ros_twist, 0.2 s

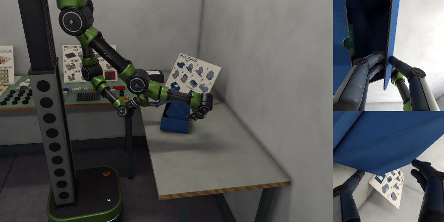R 631 -190 925, -23 93 -29, -42 17 89, 101, tips 0 -61 145, 12 57 147, -12 57 147. L 504 -124 967, 97 -21 8, -7 3 100, 0, tips 0 7 144, 12 -7 147, -12 -6 146. Base. Camera 145 -1480 1613, 24 85 -46, 97 -25 4

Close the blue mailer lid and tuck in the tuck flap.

right_twist: {linear: {x: 0.000, y: 0.000, z: 0.000}, angular: {x: 0.00, y: 0.00, z: 0.00}}
right_gripper: {position: 0.085}
right_thumb: {thumb_x: 0.000, thumb_y: 0.005, thumb_z: 0.000}
right_index: {index_x: 0.000, index_y: 0.000, index_z: 0.000}
right_middle: {middle_x: 0.000, middle_y: 0.000, middle_z: 0.000}
left_twist: {linear: {x: 0.032, y: -0.014, z: -0.042}, angular: {x: -0.08, y: -0.14, z: 0.00}}
left_gripper: {position: 0.000}
left_thumb: {thumb_x: 0.000, thumb_y: 0.000, thumb_z: 0.000}
left_index: {index_x: 0.000, index_y: 0.000, index_z: 0.000}
left_middle: {middle_x: 0.000, middle_y: 0.000, middle_z: 0.000}
cmd_vel: {linear: {x: 0.000, y: 0.000}, angular: {z: 0.00}}
